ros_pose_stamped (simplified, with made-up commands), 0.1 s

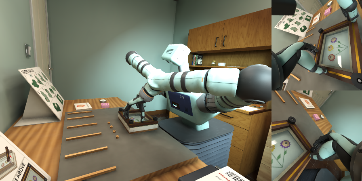R 399 -48 897, 0 1 -100, 15 -99 -1, 24, tips 12 21 104, 20 58 105, 6 58 105. L 499 80 893, 1 0 -100, -66 75 0, 60, tips 13 -3 105, 21 -75 105, 6 -75 105. Base. Camera 749 594 1131, -43 -88 -19, -90 43 5
right_pose: {position: {x: 0.3990, y: -0.0479, z: 0.8974}, orientation: {x: -0.997, y: -0.076, z: 0.000, w: 0.003}}
right_gripper: {position: 0.0243}
right_thumb: {thumb_x: 0.0123, thumb_y: 0.0210, thumb_z: 0.1044}
right_index: {index_x: 0.0196, index_y: 0.0582, index_z: 0.1052}
right_middle: {middle_x: 0.0057, middle_y: 0.0576, middle_z: 0.1050}
left_pose: {position: {x: 0.4993, y: 0.0796, z: 0.8933}, orientation: {x: -0.355, y: 0.935, z: -0.001, w: 0.003}}
left_gripper: {position: 0.0603}
left_thumb: {thumb_x: 0.0128, thumb_y: -0.0025, thumb_z: 0.1048}
left_index: {index_x: 0.0205, index_y: -0.0755, index_z: 0.1048}
left_middle: {middle_x: 0.0055, middle_y: -0.0754, middle_z: 0.1051}
base: {forward: 0.0000, left: 0.0000, turn_left: 0.000}

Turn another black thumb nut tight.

right_pose: {position: {x: 0.3998, y: -0.0478, z: 0.8973}, orientation: {x: -0.997, y: -0.076, z: 0.000, w: 0.003}}
right_gripper: {position: 0.0169}
right_thumb: {thumb_x: 0.0123, thumb_y: 0.0250, thumb_z: 0.1044}
right_index: {index_x: 0.0196, index_y: 0.0542, index_z: 0.1052}
right_middle: {middle_x: 0.0057, middle_y: 0.0526, middle_z: 0.1050}
left_pose: {position: {x: 0.4987, y: 0.0803, z: 0.8850}, orientation: {x: -0.355, y: 0.935, z: 0.001, w: -0.001}}
left_gripper: {position: 0.0588}
left_thumb: {thumb_x: 0.0129, thumb_y: -0.0034, thumb_z: 0.1045}
left_index: {index_x: 0.0206, index_y: -0.0755, index_z: 0.1047}
left_middle: {middle_x: 0.0054, middle_y: -0.0760, middle_z: 0.1056}
